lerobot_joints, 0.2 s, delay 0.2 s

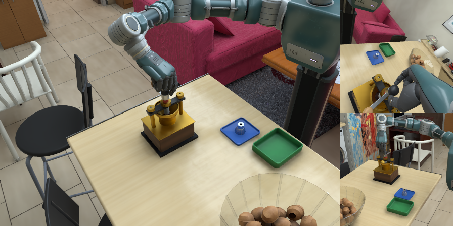R joints 98 43 -85 66 129 -97 -81, 568 -181 211, 0 0 -100, -36 93 0, 17, tips 16 24 124, 15 69 125, 7 44 63, -11 43 56, -22 41 51. Torso joints 679. Camera 1013 424 796, -45 -59 -67, -76 65 -7
{"j1.pos": 97.6, "j2.pos": 42.6, "j3.pos": -85.3, "j4.pos": 66.4, "j5.pos": 128.5, "j6.pos": -97.0, "j7.pos": -80.7, "grip.pos": 18, "thumb_x.pos": 15.7, "thumb_y.pos": 24.1, "thumb_z.pos": 124.4, "index_x.pos": 15.1, "index_y.pos": 68.7, "index_z.pos": 125.1, "middle_x.pos": 6.9, "middle_y.pos": 44.5, "middle_z.pos": 63.0, "ring_x.pos": -10.5, "ring_y.pos": 42.6, "ring_z.pos": 55.9, "little_x.pos": -21.8, "little_y.pos": 41.5, "little_z.pos": 50.7, "t1.pos": 679.3}

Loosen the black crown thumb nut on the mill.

{"j1.pos": 100.8, "j2.pos": 51.1, "j3.pos": -89.2, "j4.pos": 79.3, "j5.pos": 125.4, "j6.pos": -79.5, "j7.pos": -56.5, "grip.pos": 22, "thumb_x.pos": 15.8, "thumb_y.pos": 21.4, "thumb_z.pos": 124.4, "index_x.pos": 15.1, "index_y.pos": 71.7, "index_z.pos": 125.1, "middle_x.pos": 5.9, "middle_y.pos": 43.9, "middle_z.pos": 72.1, "ring_x.pos": -10.5, "ring_y.pos": 40.8, "ring_z.pos": 63.1, "little_x.pos": -21.4, "little_y.pos": 39.9, "little_z.pos": 56.5, "t1.pos": 676.2}
